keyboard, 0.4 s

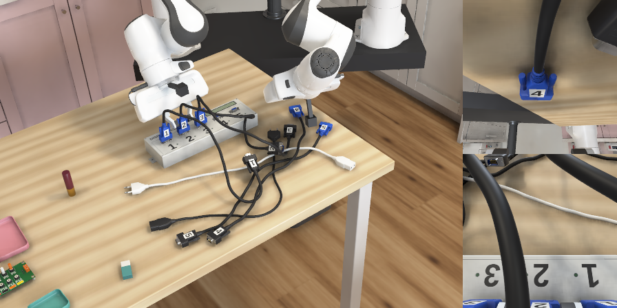R -190 969 1358, 38 76 -52, -82 2 -56, 30. L 117 979 1467, -18 73 66, -97 0 -26, 47. Camera 1852, -4 63 78, 100 6 0

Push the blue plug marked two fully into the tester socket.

R> x30 L> f9 s1 e1
